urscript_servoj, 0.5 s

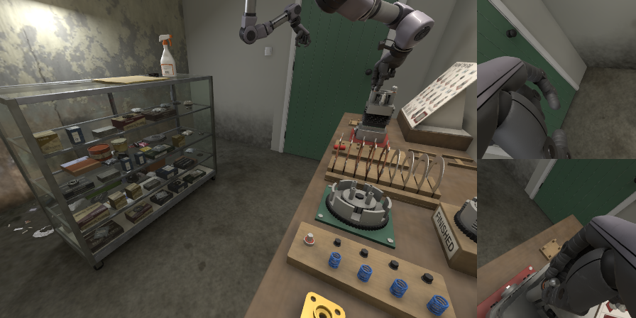R joints -13 35 100 67 -65 -63, 353 -361 1032, 0 0 -100, 50 87 0, 8, tips 15 33 125, 21 57 125, 5 57 126, -11 40 66, -27 38 59. L joints -5 14 126 10 -83 8, 430 315 1196, 0 0 -100, -100 0 0, 13, tips 15 -27 109, 23 -66 110, 5 -43 74, -11 -40 66, -27 -37 59. Torso joints 772. Base. Camera -475 -995 1143, 30 84 -46, 94 -33 1
servoj([-0.2283, 0.6074, 1.7434, 1.1617, -1.1400, -1.1027]) # right
rq_move(233) # right
set_thumb([0.015, 0.033, 0.125]) # right
set_index([0.021, 0.057, 0.125]) # right
set_middle([0.005, 0.057, 0.126]) # right
set_ring([-0.011, 0.040, 0.066]) # right
set_little([-0.027, 0.038, 0.059]) # right
servoj([-0.0944, 0.2453, 2.2004, 0.1812, -1.4498, 0.1481]) # left
rq_move(221) # left
set_thumb([0.015, -0.027, 0.109]) # left
set_index([0.023, -0.066, 0.110]) # left
set_middle([0.005, -0.043, 0.074]) # left
set_ring([-0.011, -0.040, 0.066]) # left
set_little([-0.027, -0.037, 0.059]) # left
set_torso([0.772])
set_base([0.000, 0.000, 0.0000])

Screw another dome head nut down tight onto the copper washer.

servoj([-0.2593, 0.6046, 1.7693, 1.1177, -1.0721, -0.9970]) # right
rq_move(255) # right
set_thumb([0.017, 0.055, 0.117]) # right
set_index([0.020, 0.046, 0.121]) # right
set_middle([0.005, 0.045, 0.120]) # right
set_ring([-0.011, 0.040, 0.060]) # right
set_little([-0.027, 0.038, 0.055]) # right
rq_move(220) # left
set_thumb([0.015, -0.027, 0.108]) # left
set_ring([-0.012, -0.040, 0.065]) # left
set_little([-0.027, -0.038, 0.059]) # left
set_base([0.000, 0.000, 0.0003])
